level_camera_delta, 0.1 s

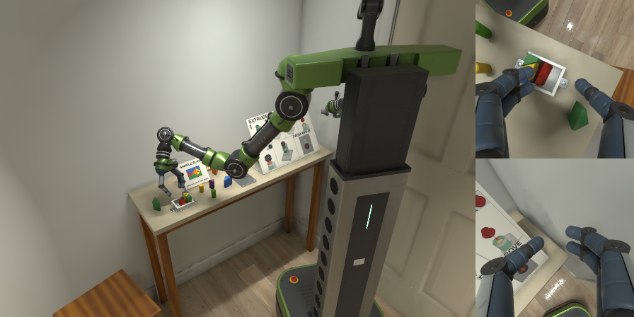R 483 725 1643, 12 64 76, 99 0 -16, 28, tips 0 -23 145, 12 22 147, -12 22 147. L -308 865 1192, 32 92 -24, -60 0 -80, 53, tips 0 36 146, 12 -35 147, -12 -35 147. Base. Camera 1791, -2 51 86, 100 3 0

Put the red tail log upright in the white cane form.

R500500500500500500501t500500500i500500500m500500500 L503494502523465536501t500500500i500500500m500500500 B500500500
